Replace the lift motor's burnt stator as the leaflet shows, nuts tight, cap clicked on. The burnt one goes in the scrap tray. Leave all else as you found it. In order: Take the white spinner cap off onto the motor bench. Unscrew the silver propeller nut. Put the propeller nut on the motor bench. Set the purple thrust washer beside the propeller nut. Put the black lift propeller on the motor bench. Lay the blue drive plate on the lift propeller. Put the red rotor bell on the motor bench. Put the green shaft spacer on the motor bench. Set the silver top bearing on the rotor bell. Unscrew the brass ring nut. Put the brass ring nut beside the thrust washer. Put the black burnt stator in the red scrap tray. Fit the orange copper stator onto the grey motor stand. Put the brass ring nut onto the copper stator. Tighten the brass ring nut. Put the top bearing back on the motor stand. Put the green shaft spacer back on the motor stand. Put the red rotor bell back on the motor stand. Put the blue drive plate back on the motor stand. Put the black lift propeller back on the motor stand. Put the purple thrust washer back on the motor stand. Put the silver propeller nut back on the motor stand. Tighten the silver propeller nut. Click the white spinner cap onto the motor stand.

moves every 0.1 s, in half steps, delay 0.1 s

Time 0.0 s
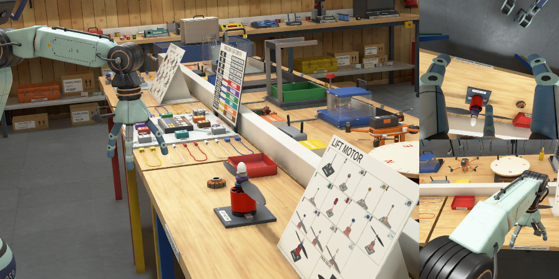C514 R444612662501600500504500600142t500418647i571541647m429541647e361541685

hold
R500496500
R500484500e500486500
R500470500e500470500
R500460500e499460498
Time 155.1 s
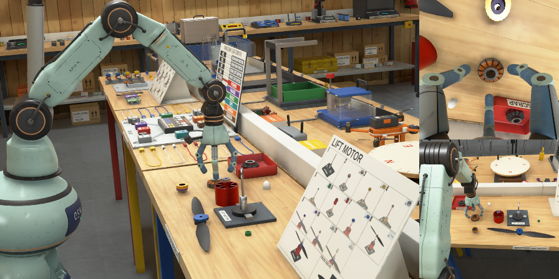C514 R495651745500600500507500600075t500454646i540523646m461523646e432531731

R494534502
R496538501
R501528502
R500516500
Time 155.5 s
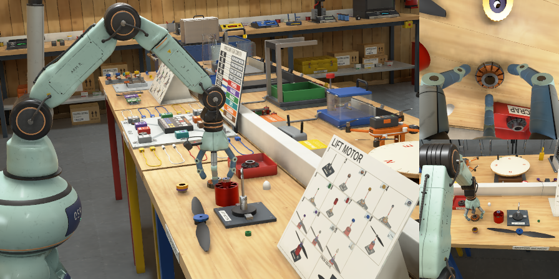C514 R494658746500600500507500600076t500454646i540523646m460523646e435534732

hold
hold
hold
Rt500505500i496498500m504497500
hold
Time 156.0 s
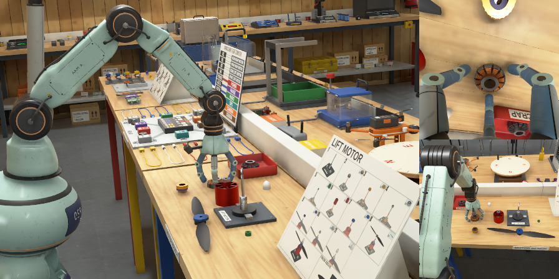C514 R494659746500600500507500600076t500454646i540523646m460523646e436534732

Ri496498500
Rt500504500i496498500m504498500
Rt500504500i496497500m504498500
Rt500504500i496497500m504498500
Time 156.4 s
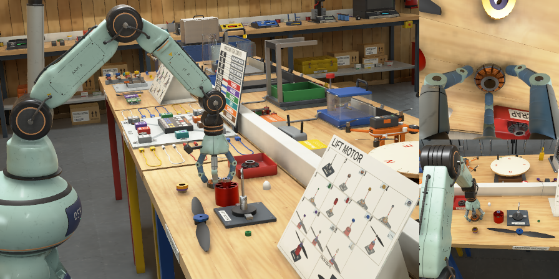C514 R494659746500600500507500600065t500460646i535521647m465520646e436534732

Rt500504500i496497500m504498500
Rt500504500i496498500m504498500
Rt500504500i495498500m504498500
Rt500504500i500501500m501500500
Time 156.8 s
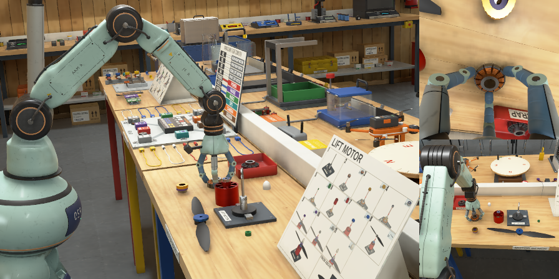C514 R494659746500600500507500600056t500465646i532518647m469518647e436534732

Rt500502500i496498499m504498499
R500500500t500508498i488493496m512493496
Rt500514495i479488492m520489492
Rt500516494i478487491m521488491
Rm520488492
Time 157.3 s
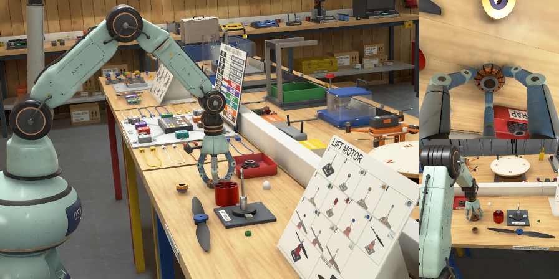C514 R494659746500600500507500600052t500467646i531517646m471517646e436534732

Rt500515495i479488492
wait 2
R500474500
R500446500
R501422496500496500500
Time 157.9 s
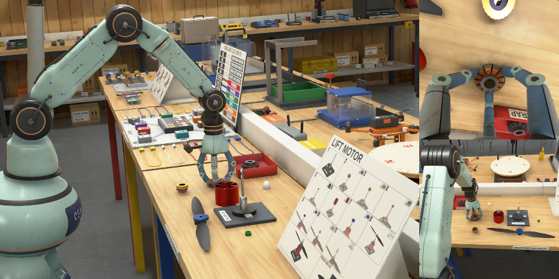C514 R495655746500600500507500600052t500467646i530517646m471517646e433531731

R504406486500490500500
R508402472500488500500
R512408457500488500500
R517418440501488502500
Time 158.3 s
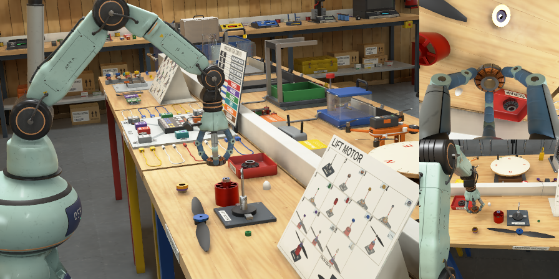C514 R495635741501600500500500600052t500467646i530517646m471517646e424522727

R520426429501488502500
R523440420500488500500
R525452413500488500500
R525464406498488501500
